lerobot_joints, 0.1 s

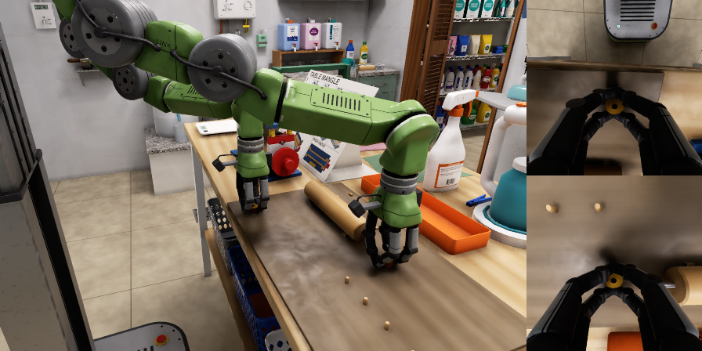R joints 28 31 28 19 28 -94 -88, 561 -452 25, 0 1 -100, 4 100 1, 0, tips 19 -3 146, 18 3 146, -18 2 146, -18 -4 146. L joints -48 9 36 44 145 108 101, 402 -159 23, 0 0 -100, 3 100 0, 0, tips 18 6 146, 18 -2 145, -18 -6 147, -18 5 146. Torso joints 847. Base. Camera 140 -877 443, 34 85 -40, 92 -38 -1
{"right_j1.pos": 28.0, "right_j2.pos": 31.3, "right_j3.pos": 28.3, "right_j4.pos": 18.8, "right_j5.pos": 28.4, "right_j6.pos": -93.8, "right_j7.pos": -87.9, "right_grip.pos": 0, "right_thumb_x.pos": 19.0, "right_thumb_y.pos": -2.9, "right_thumb_z.pos": 146.3, "right_index_x.pos": 18.4, "right_index_y.pos": 2.9, "right_index_z.pos": 146.3, "right_middle_x.pos": -18.4, "right_middle_y.pos": 1.8, "right_middle_z.pos": 145.9, "right_ring_x.pos": -18.4, "right_ring_y.pos": -4.2, "right_ring_z.pos": 146.3, "left_j1.pos": -47.9, "left_j2.pos": 9.4, "left_j3.pos": 35.8, "left_j4.pos": 44.2, "left_j5.pos": 145.3, "left_j6.pos": 108.4, "left_j7.pos": 101.4, "left_grip.pos": 0, "left_thumb_x.pos": 18.5, "left_thumb_y.pos": 6.1, "left_thumb_z.pos": 146.1, "left_index_x.pos": 18.4, "left_index_y.pos": -1.6, "left_index_z.pos": 145.0, "left_middle_x.pos": -18.4, "left_middle_y.pos": -5.9, "left_middle_z.pos": 146.5, "left_ring_x.pos": -18.4, "left_ring_y.pos": 5.0, "left_ring_z.pos": 146.3, "t1.pos": 846.6, "forward.pos": 0.0, "left.pos": 0.0, "turn_left.pos": 0.0}

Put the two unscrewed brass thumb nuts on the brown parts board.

{"right_j1.pos": 27.9, "right_j2.pos": 31.2, "right_j3.pos": 28.0, "right_j4.pos": 19.0, "right_j5.pos": 28.0, "right_j6.pos": -93.2, "right_j7.pos": -88.0, "right_grip.pos": 0, "right_thumb_x.pos": 18.0, "right_thumb_y.pos": -0.9, "right_thumb_z.pos": 145.3, "right_index_x.pos": 18.4, "right_index_y.pos": -1.1, "right_index_z.pos": 144.3, "right_middle_x.pos": -18.4, "right_middle_y.pos": -1.2, "right_middle_z.pos": 143.9, "right_ring_x.pos": -18.4, "right_ring_y.pos": -0.2, "right_ring_z.pos": 144.3, "left_j1.pos": -47.9, "left_j2.pos": 9.9, "left_j3.pos": 35.4, "left_j4.pos": 43.8, "left_j5.pos": 145.4, "left_j6.pos": 108.2, "left_j7.pos": 101.4, "left_grip.pos": 0, "left_thumb_x.pos": 18.5, "left_thumb_y.pos": 1.1, "left_thumb_z.pos": 144.1, "left_index_x.pos": 18.4, "left_index_y.pos": 3.4, "left_index_z.pos": 143.0, "left_middle_x.pos": -18.4, "left_middle_y.pos": 3.1, "left_middle_z.pos": 142.5, "left_ring_x.pos": -18.4, "left_ring_y.pos": -3.0, "left_ring_z.pos": 142.3, "t1.pos": 846.3, "forward.pos": 0.2, "left.pos": -0.1, "turn_left.pos": 0.0}
